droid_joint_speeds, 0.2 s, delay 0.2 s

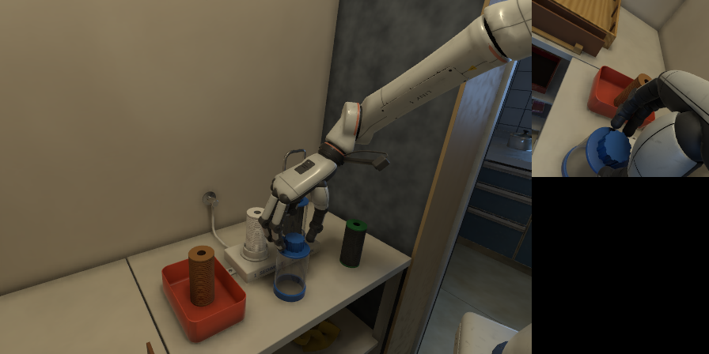R joints 21 9 119 30 63 -122, 529 -38 952, -1 1 -100, 58 82 0, 57, tips 21 27 176, 34 106 178, 9 105 178, -14 57 94, -31 55 85. Torso joints 496. Base. Camera 271 488 1326, 51 -78 -37, -82 -57 6

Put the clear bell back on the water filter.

[0.00, 0.00, 0.00, 0.00, 0.00, 0.00, 0.84, 0.000, 0.024, 0.000, 0.000, -0.036, 0.001, 0.000, -0.034, 0.000, 0.000, 0.000, 0.000, 0.000, 0.000, 0.000, 0.000, 0.000, 0.000, 0.00]
